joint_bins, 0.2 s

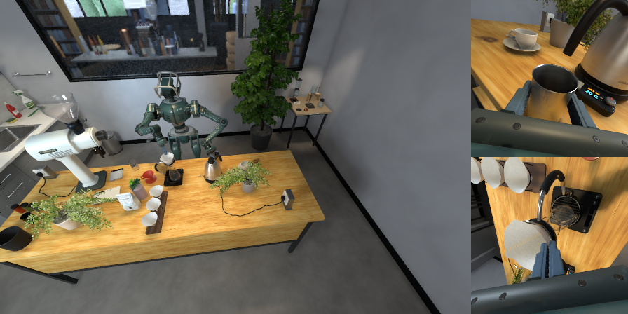R joints 89 9 -59 63 62 -93 -64, 633 -30 296, 41 17 -90, -84 -33 -44, 2. L joints 50 60 -93 113 -19 -91 -64, 482 384 50, 77 58 -25, 60 -80 0, 57. Torso joints 497. Base. Camera 1735 400 1274, -70 10 -70, 14 99 0

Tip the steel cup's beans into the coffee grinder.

128 128 128 128 128 128 128 9 128 128 128 128 128 128 128 110 128 128 128 128
